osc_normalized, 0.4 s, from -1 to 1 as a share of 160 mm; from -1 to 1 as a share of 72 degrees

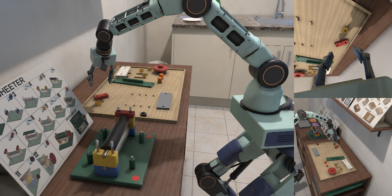R 660 -278 112, 17 -43 -89, 94 34 1, 78. Base. Camera 550 827 548, -8 -90 -44, -100 10 -1

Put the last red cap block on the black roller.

[0.033, -0.129, -0.138, -0.029, 0.002, 0.026, -0.13, 0.000, 0.000, 0.000]
